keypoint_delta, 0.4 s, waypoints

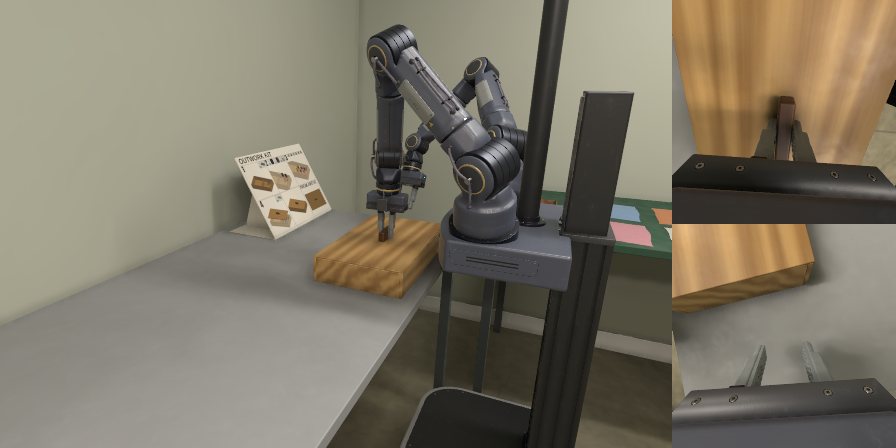R 243 421 1584, -23 91 -34, -83 0 56, 46. L 148 423 1263, 0 100 0, 90 0 -43, 18. Base. Camera 510, 0 30 95, 100 -1 0

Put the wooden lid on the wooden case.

R501499500 L500501499537499483465499519 B500500501
